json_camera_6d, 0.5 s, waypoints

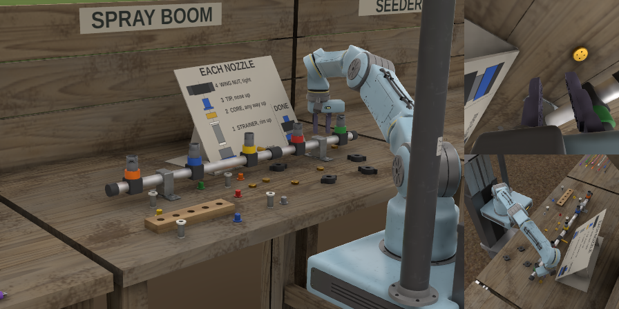R 257 -76 2132, 1 97 26, 99 -3 9, 26. Base. Camera 1375, 1 -96 -27
{"arm": {"position": [0.257, -0.076, 2.132], "rotation": [-0.100, -0.258, 0.961, 0.995, -0.033, 0.094], "gripper": 0.026}, "base": [0.000, 0.000, 0.000]}

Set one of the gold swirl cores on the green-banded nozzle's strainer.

{"arm": {"position": [0.273, -0.052, 2.144], "rotation": [-0.011, -0.263, 0.965, 1.000, -0.007, 0.009], "gripper": 0.026}, "base": [0.000, 0.000, 0.000]}
